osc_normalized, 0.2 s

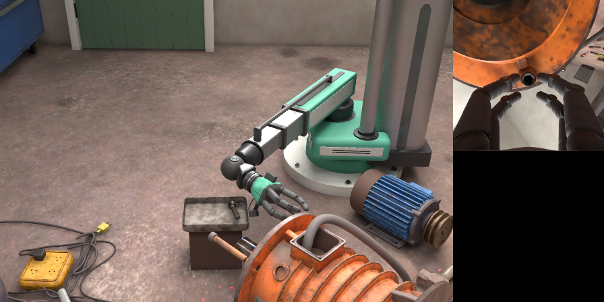R 238 756 309, -73 67 -13, -58 -71 -40, 28, tips 18 -21 147, 18 22 147, -18 21 146, -18 -21 146. Camera 349 1907 1184, 6 -86 -51, -100 -6 -1

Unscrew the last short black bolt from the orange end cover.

[0.007, 0.002, 0.005, -0.061, 0.052, -0.018, 0.72, 0.000, 0.006, 0.000, 0.000, -0.020, 0.001, 0.000, 0.000, 0.000, 0.000, 0.000, 0.000]
